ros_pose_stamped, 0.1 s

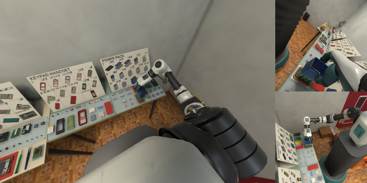R 414 -263 941, 12 14 -98, 6 99 14, 43, tips 15 16 125, 24 74 125, 6 75 126, -10 43 56, -22 41 51. Base. Head -29 54. Camera 58 -40 1506, 50 -28 -82, -48 -88 0
pose: {position: {x: 0.4145, y: -0.2634, z: 0.9407}, orientation: {x: 0.035, y: 0.995, z: 0.070, w: 0.057}}
gripper: {position: 0.0433}
thumb: {thumb_x: 0.0148, thumb_y: 0.0163, thumb_z: 0.1246}
index: {index_x: 0.0240, index_y: 0.0744, index_z: 0.1254}
middle: {middle_x: 0.0062, middle_y: 0.0746, middle_z: 0.1256}
ring: {ring_x: -0.0102, ring_y: 0.0426, ring_z: 0.0560}
little: {little_x: -0.0217, little_y: 0.0415, little_z: 0.0513}
base: {forward: 0.0000, left: 0.0000, turn_left: 0.000}
head: {pan: -0.500, tilt: 0.950}

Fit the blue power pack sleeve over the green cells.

pose: {position: {x: 0.4170, y: -0.2608, z: 0.9401}, orientation: {x: 0.035, y: 0.997, z: 0.052, w: 0.047}}
gripper: {position: 0.0284}
thumb: {thumb_x: 0.0153, thumb_y: 0.0320, thumb_z: 0.1224}
index: {index_x: 0.0235, index_y: 0.0671, index_z: 0.1243}
middle: {middle_x: 0.0060, middle_y: 0.0676, middle_z: 0.1233}
ring: {ring_x: -0.0103, ring_y: 0.0430, ring_z: 0.0555}
little: {little_x: -0.0210, little_y: 0.0406, little_z: 0.0521}
base: {forward: 0.0000, left: -0.0001, turn_left: 0.000}
head: {pan: -0.498, tilt: 0.951}
